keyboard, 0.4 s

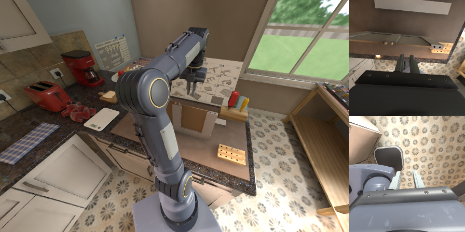R 348 468 -285, -1 100 0, 42 0 -91, 32. L 81 321 491, 0 100 0, 93 0 -36, 14. Base. Head 65 45. Camera 1594, 0 70 71, 100 0 0

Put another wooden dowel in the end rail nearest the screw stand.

L> d83 f3 s47 z4
